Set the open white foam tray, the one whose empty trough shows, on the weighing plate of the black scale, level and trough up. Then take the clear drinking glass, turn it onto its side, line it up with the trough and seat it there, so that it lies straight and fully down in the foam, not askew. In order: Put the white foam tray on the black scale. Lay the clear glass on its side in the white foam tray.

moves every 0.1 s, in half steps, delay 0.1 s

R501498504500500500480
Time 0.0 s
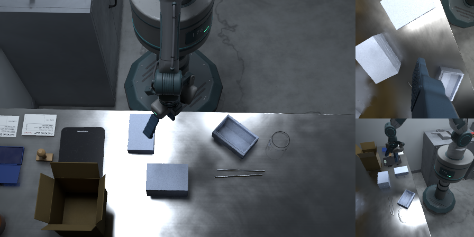C566 R487873416500600499572500569090e491753493

R511506510496498501500
R528520520493496504500
R543532530487492507500
R550540532479490508500
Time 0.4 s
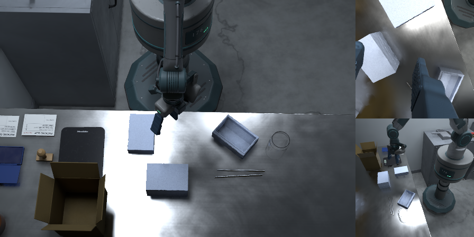C566 R491876418498600496571504570070e492752494

R552542534474490505500
R553542536473490501500
R555542535474488496500
R554542533475488492500
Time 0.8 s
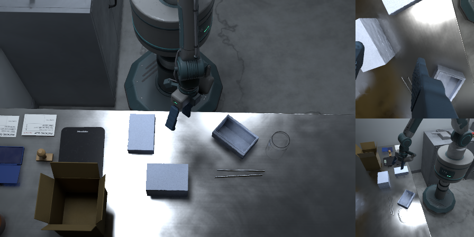C566 R502885425496598479565519574070e498750498

R557542535477490490500
R557542537479490485500
R559542536482492480500
R559544536483492475500
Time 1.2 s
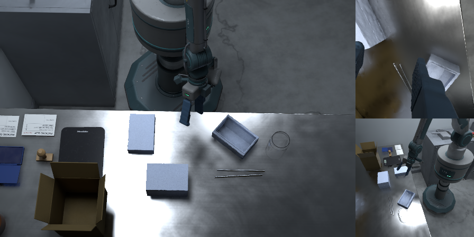C566 R514895431506593464561525575070e503750498

R562546540487494473500
R562544538490494470500
R561542536491496467500
R561544536494498462500
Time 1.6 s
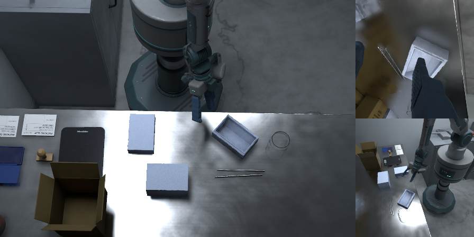C566 R526904438525586456562521575070e506756491

R558542532496500462500
R553540528499500463500
R545536523500500469500
R538530519502498477500
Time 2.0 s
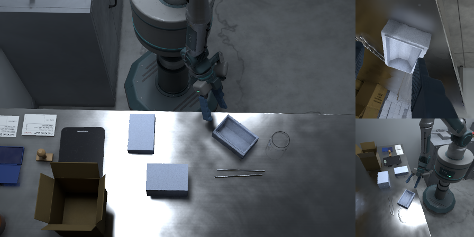C566 R538913444545576454566506575070e508768479

R526520512503498487500
R510508508500498494500
hold
R499498502
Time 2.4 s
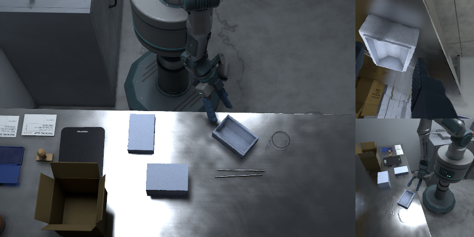C566 R543917446552572455565500576070e509776473

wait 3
R501496502
hold
hold
R502498501500500500460
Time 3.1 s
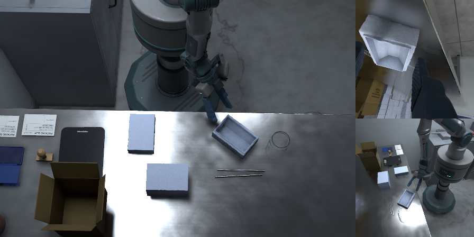C566 R543917445552572455565500576070e509776473

R518502489
R536506472
R551512460
R556518454
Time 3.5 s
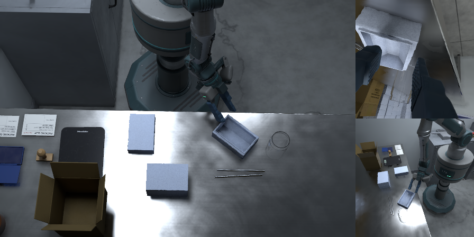C566 R548918441553572455565500576036e512777473

R553530457
R546542463
R531542469498502501500
R519534476
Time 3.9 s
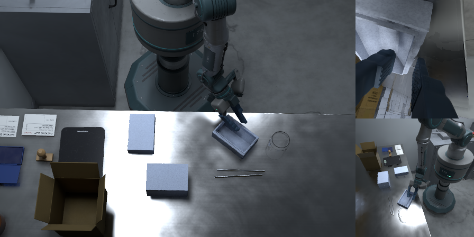C566 R558926432552573455565500576030e520783471

R509518487
R503506497500500500500
hold
R499496502500500500477
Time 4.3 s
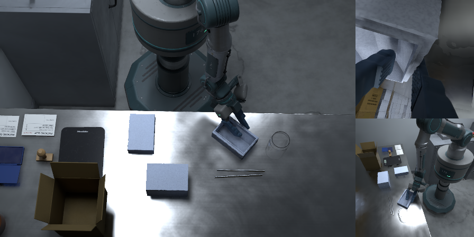C566 R560929429552572455565500576030e523789469

hold
hold
hold
R501494504
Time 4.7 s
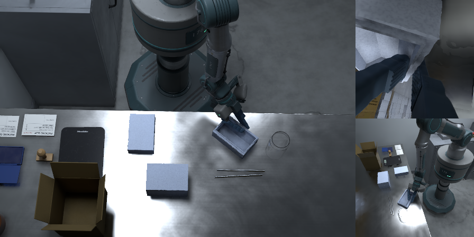C566 R560929429552572455565500576010e523789469

R499478504500500500497
R499460502500500500497
R498450501
R500452500
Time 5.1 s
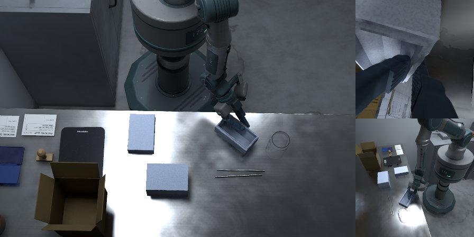C566 R560923429552572455566500576009e522783472

R501470502
hold
R501496502
hold
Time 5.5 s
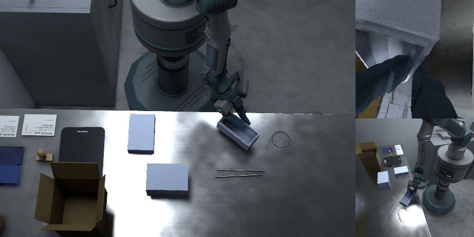C566 R560920429552573455566500576008e521779473

R501496502
hold
R488492501
R467482498500502500500
R437472496500508500500
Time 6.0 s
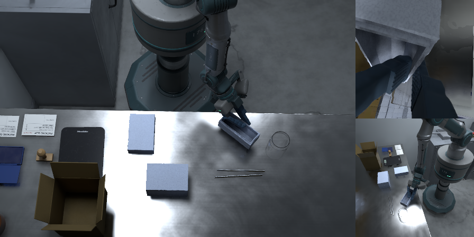C566 R559919429552573455565500576007e520779474

R412468496500514500500
R396468498500518500500
R388476500500520500500
R387484503498520501500
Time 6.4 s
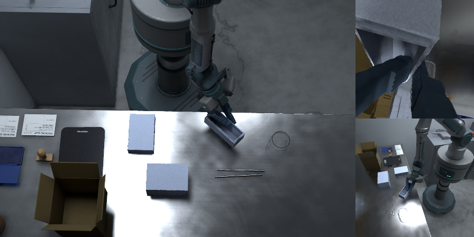C566 R542913428548573451572500570006e508773475

R386490505499520502500
R385494510501520502500
R383498512500520500500
R385498510500520500500
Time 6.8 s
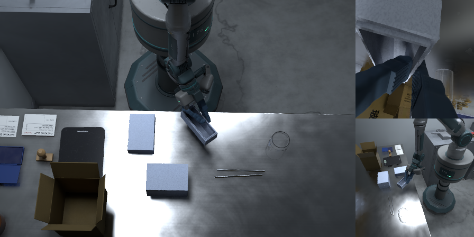C566 R518911429541573444581500559006e492771475

R384498508500522500500
R385498501501522502500
R383498496501522502500
R385498487501520502500
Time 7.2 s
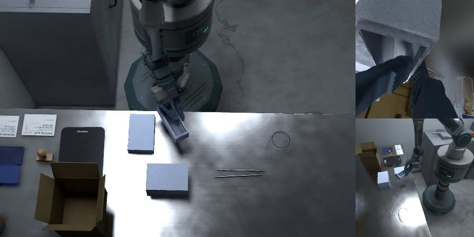C566 R494911431532572439589499546006e475771478

R385498480500520500500
R388498474501520502500
R388498467501522502500
R391496462499522502500
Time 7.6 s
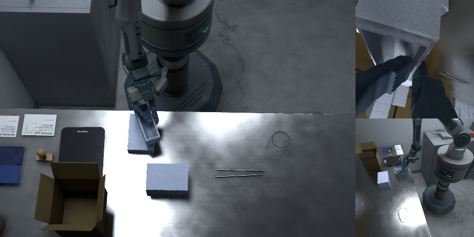C566 R470912427523573435594499533006e461771482

R392496458498522501500
R392498458500520500500
R392500458501520502500
R392506460501522502500
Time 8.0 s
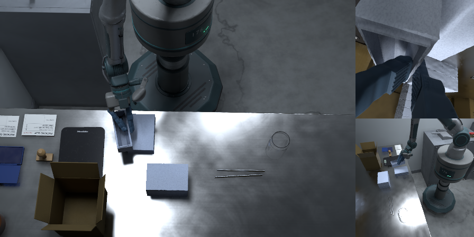C566 R447912418514573433598499519006e451774484

R393514462499522502500
R398526467499520502500
R408536472500516500500
R429538481500512500500
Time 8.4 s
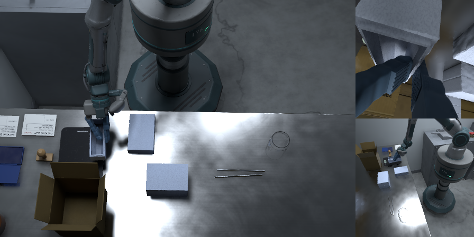C566 R425915410504573431600500505006e443781484

R450534490
R472522497
R490510501
hold
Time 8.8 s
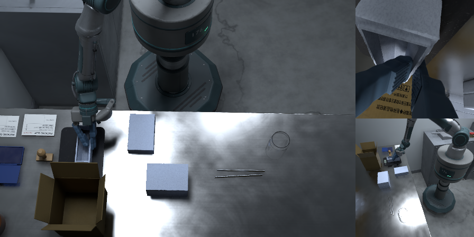C566 R413923407500573431600500500006e437790483

hold
hold
R501500502
R501504502
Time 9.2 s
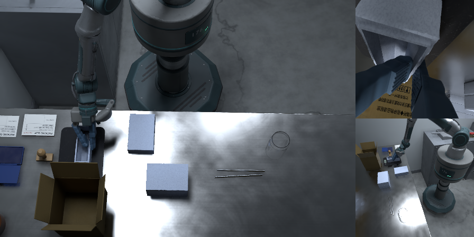C566 R413923407500573431600500500006e437790483

R501508502
R501508502
R501506502
R501496502
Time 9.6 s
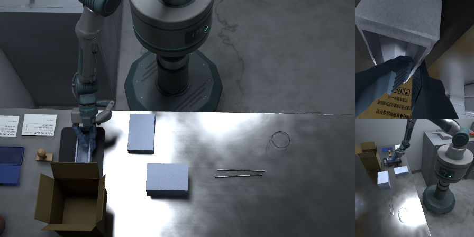C566 R413925407500573431600500500006e437791482

R501496504
hold
hold
hold
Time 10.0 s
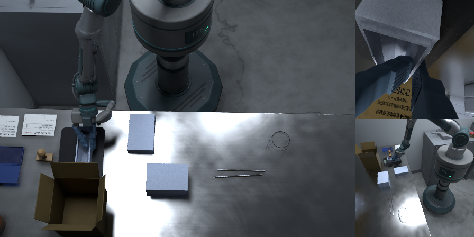C566 R413925407500573431600500500006e437791482

hold
R501498502500500500524
R503498503
R505498503
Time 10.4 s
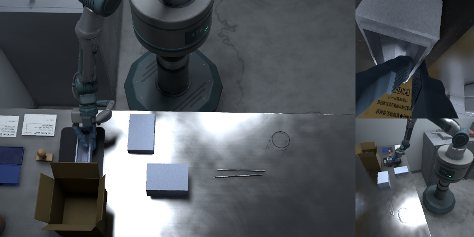C566 R413925407500573431600500500006e437791482

R505496503
R502496501
hold
hold
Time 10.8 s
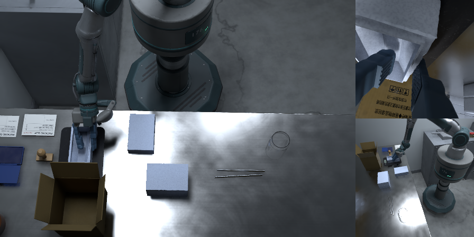C566 R413925407500573431600500500030e437791482

hold
hold
R499476513
R502452524498502501500
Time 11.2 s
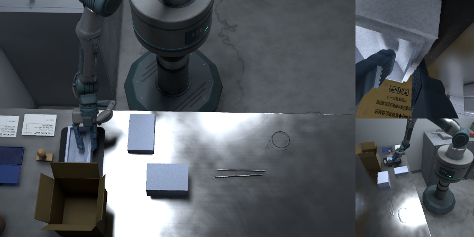C566 R413925407500573431600500500030e437791482

R517436535
R541440537502498499500
R574460528503490497500
R600486519505486495500
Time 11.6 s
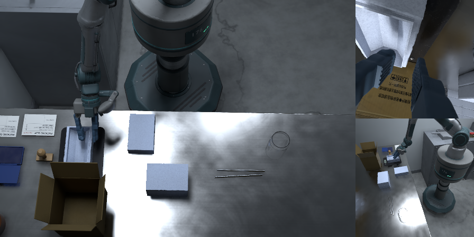C566 R417914413499573431600500499030e441780487

R614502516507482494500
R615502513505480497500
R616500515505480497500
R614500516505480495540
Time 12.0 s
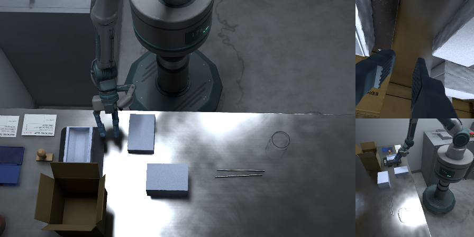C566 R439913416509575435599497511030e450775485

R612500516505478495540
R612502516503478497540
R614500516503478497540
R616500515501476498526
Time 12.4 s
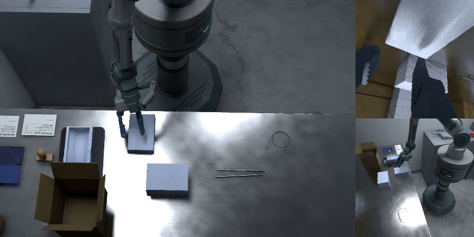C566 R462914418520577439597494525065e460773481

R614500516501474498500
R612500516501474498500
R612500516501476498500
R612500516499476498500
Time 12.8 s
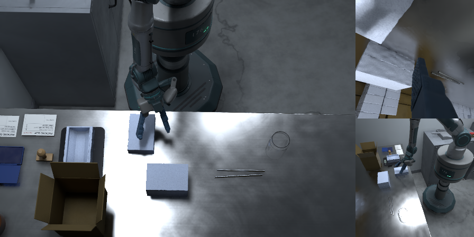C566 R486914421531578445591493541090e472772477

R614500516498474499500
R612500516498474499500
R612500516497474497500
R612498516497472497500
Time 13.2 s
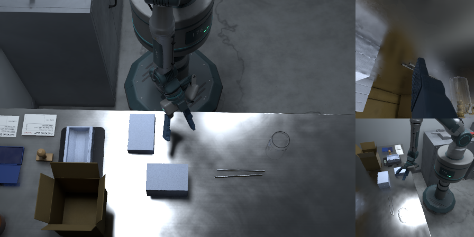C566 R510915423540577451582493556090e486772474

R612500516496472499500
R612500516494474500500
R612500516493474498500
R612498516493474496500
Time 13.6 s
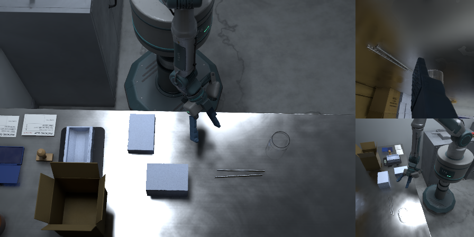C566 R533915426549576457570495571090e500774473

R612500516493474496500
R609502515493476498500
R600506511493478498500
R589508508493480496500
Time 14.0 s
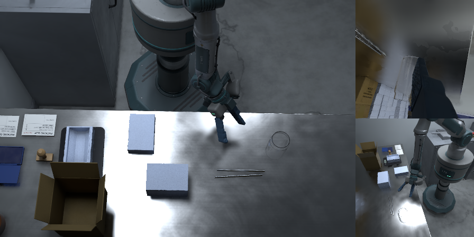C566 R557916428558573463556497583090e514777473

R567510503495486495500
R546510502495490497500
R523504500
R507500502
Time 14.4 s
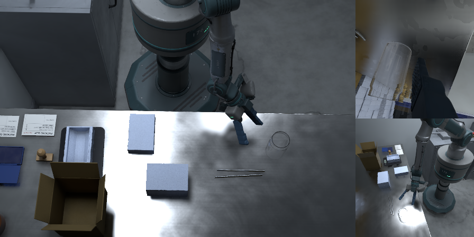C566 R572919429563571467546500589090e523782473

hold
hold
hold
R515504494
R529510484
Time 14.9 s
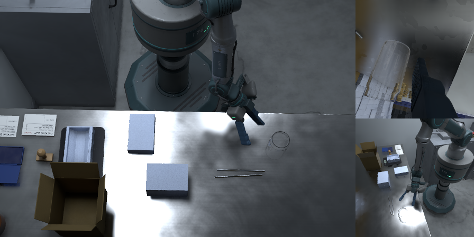C566 R573919428563570467546500589090e524782473

R542516479
R545516474
R547516473
R543512474
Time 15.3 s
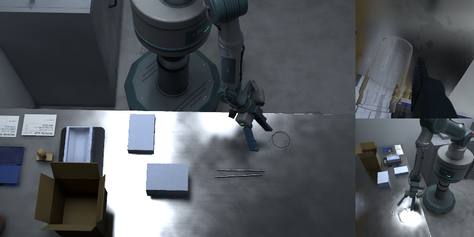C566 R583923422563570468546500589090e530788472

R534508481
R526504487
R513502493
R504498499
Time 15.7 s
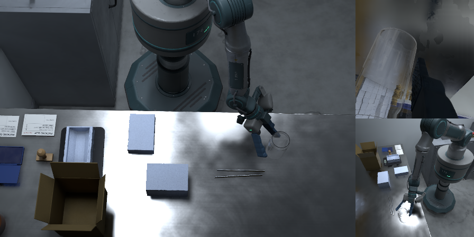C566 R589925419563570468546500589090e533791471

hold
R499496502500500500469
hold
hold
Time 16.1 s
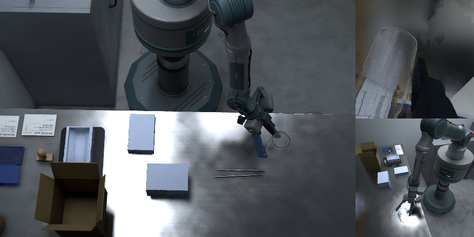C566 R589925419563570468546500589090e533791471

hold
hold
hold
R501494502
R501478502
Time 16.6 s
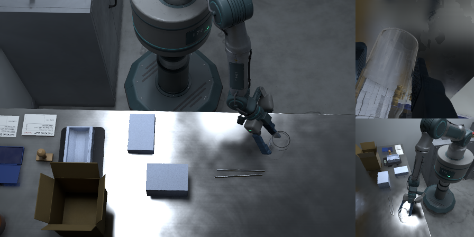C566 R588925419563570468546500589067e533792471

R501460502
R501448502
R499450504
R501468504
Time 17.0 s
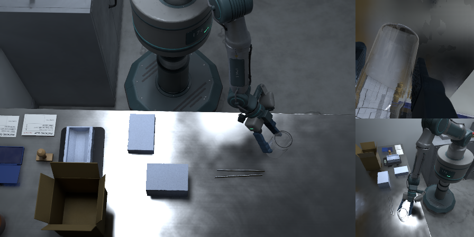C566 R589919418563570467546500589068e532786474

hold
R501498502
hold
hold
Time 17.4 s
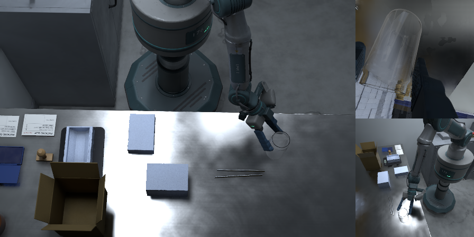C566 R589915419563570468546500589069e531783475

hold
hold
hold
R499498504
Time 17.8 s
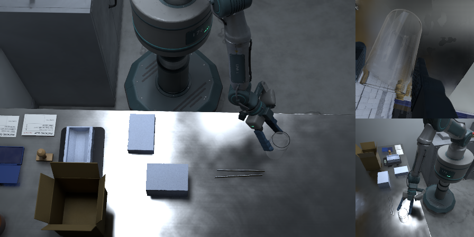C566 R589915419563570467546500589068e531783475

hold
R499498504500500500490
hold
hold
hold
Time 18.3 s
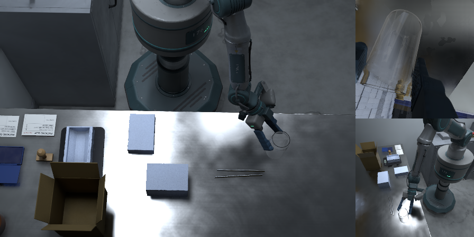C566 R588915419563570468546500589067e531783475

hold
hold
R501498502500500500515
hold
hold
